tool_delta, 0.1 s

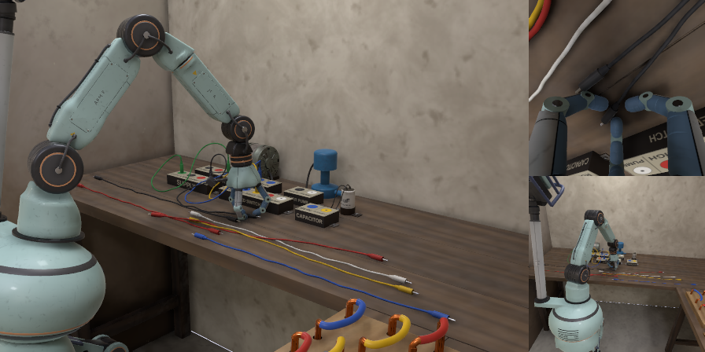R -50 560 1611, 9 99 -4, 34 1 94, 27, tips 0 -22 133, 18 11 131, -19 11 132. Base. Camera 560, 0 26 96, 100 1 0

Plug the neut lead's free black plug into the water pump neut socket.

R500500502500499500501t500500500i502501504m500500500 B500500500
